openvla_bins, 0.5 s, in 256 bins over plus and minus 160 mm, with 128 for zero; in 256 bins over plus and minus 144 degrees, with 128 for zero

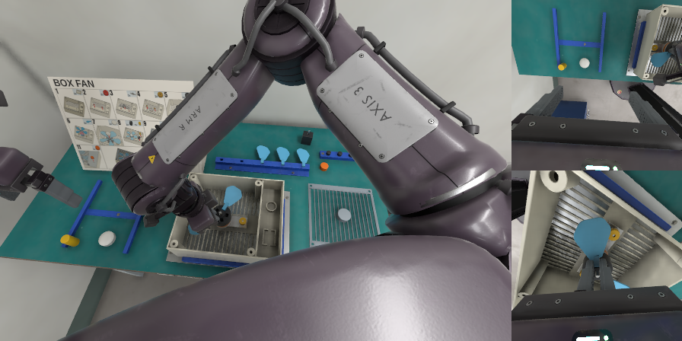R -116 123 589, 22 41 89, -49 -74 46, 9. L -380 46 386, 0 53 85, 99 10 -6, 110. Base. Camera 650, 0 -53 -85

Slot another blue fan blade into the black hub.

128 121 119 128 128 128 55 128 128 128 128 128 128 255 128 128 128
